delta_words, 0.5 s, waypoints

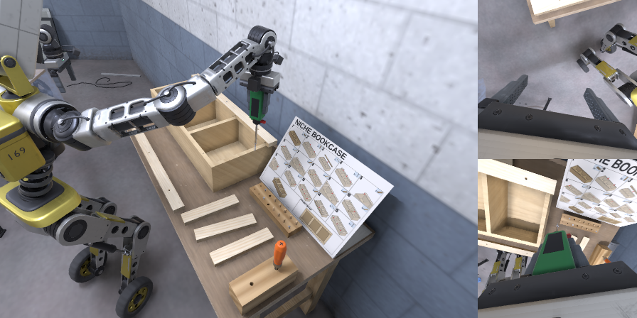R 64 439 744, 0 100 0, 87 0 -50, 42. L -758 537 1108, 0 100 0, 8 0 -100, 110. Base. Camera 810, 0 66 75, 100 -1 0

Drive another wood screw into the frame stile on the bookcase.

R left 1 up 1 away 1 close 10 L left 1 B571503555
